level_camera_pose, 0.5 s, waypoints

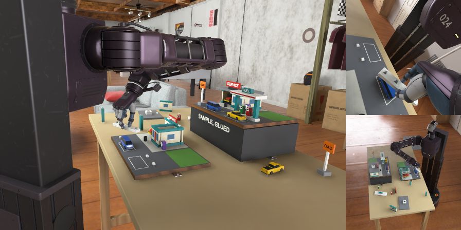R -155 252 830, 0 100 1, -61 1 -79, 9, tips 13 24 104, 13 54 105, 6 38 53, -8 35 47, -18 35 42. Base. Camera 1187, 1 25 97, 100 -3 0
R461563457500600501439501421009t500500500i500500500m500500500r500500500l500500500 B500500500

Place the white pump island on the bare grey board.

R461563457500600501439501421000t501510497i502490497r500499501 B488489373
